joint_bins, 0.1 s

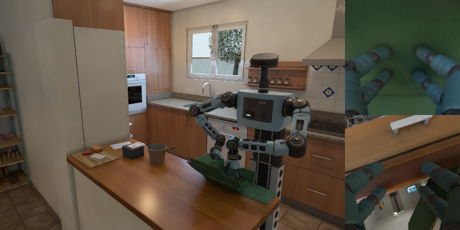R joints 34 68 -107 130 -42 -59 40, 336 -184 937, 78 21 -59, 0 94 33, 46, tips 19 -31 131, 19 31 131, -19 30 131, -19 -31 131. L joints 56 20 -82 93 58 -87 -19, 416 24 958, 0 0 -100, 0 100 0, 31, tips 19 24 131, 19 -23 131, -19 -23 131, -19 23 131. Torso joints 862. Base. Camera 1491 662 1627, -67 -70 -23, -72 69 -1

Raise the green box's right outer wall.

136 138 130 133 145 149 117 105 128 128 128 128 128 128 128 128 128 128 128 128 128 128 128 128 128 128 128 73 128 128 128 128 128 128 128 128 128 128 128 128 128 128 128 128
